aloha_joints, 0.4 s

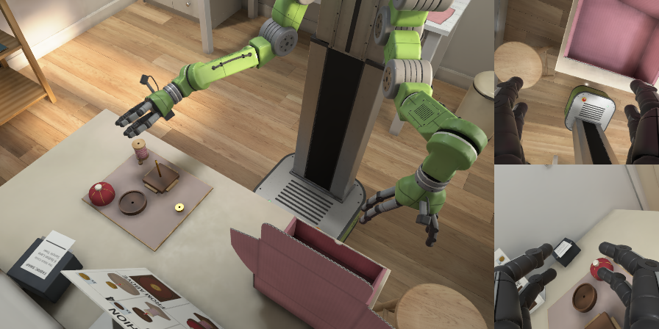R joints 18 -35 47 81 33 -17 102, 590 -332 197, 97 -19 -18, -26 -77 -59, 56, tips 18 -36 146, 18 35 147, -18 35 147, -18 -35 147. L joints 34 -27 91 50 133 141 -157, 433 398 214, 14 -7 -99, 32 -94 11, 126, tips 18 74 147, 18 -74 147, -18 -74 147, -18 74 147. Torso joints 756. Base. Camera 984 405 974, -49 -39 -78, -61 79 -1
[0.602, -0.471, 1.589, 0.875, 2.325, 2.466, -2.740, 1.00, 0.018, 0.074, 0.147, 0.018, -0.074, 0.147, -0.018, -0.074, 0.147, -0.018, 0.074, 0.147, 0.317, -0.605, 0.812, 1.406, 0.577, -0.298, 1.775, 0.44, 0.018, -0.036, 0.146, 0.018, 0.035, 0.147, -0.018, 0.035, 0.147, -0.018, -0.035, 0.147, 0.756, 0.000, 0.000, 0.000]

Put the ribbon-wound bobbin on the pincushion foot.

[0.602, -0.470, 1.577, 0.881, 2.334, 2.454, -2.732, 1.00, 0.018, 0.074, 0.147, 0.018, -0.074, 0.147, -0.018, -0.074, 0.147, -0.018, 0.074, 0.147, 0.355, -0.594, 0.872, 1.371, 0.364, -0.653, 1.777, 0.44, 0.018, -0.036, 0.146, 0.018, 0.036, 0.147, -0.018, 0.036, 0.147, -0.018, -0.036, 0.147, 0.760, 0.000, 0.000, 0.000]
